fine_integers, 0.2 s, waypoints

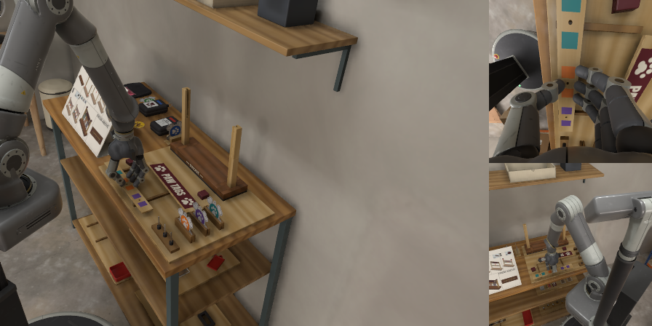R 465 -24 53, 0 0 -100, 91 -42 0, 16, tips 0 -23 176, 30 17 179, 0 17 178, -30 17 178. Base. Camera -377 -841 937, 75 33 -57, 47 -88 10
46548,-2423,5345,-26439,-16937,-10,1588,0,-2251,17595,3034,1656,17854,0,1667,17819,-3035,1653,17846,0,0,0

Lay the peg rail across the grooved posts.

46870,-2723,8035,-26636,-17063,-193,132,0,2104,14993,3034,-753,16751,0,-644,16714,-3034,-660,16746,2,0,-1
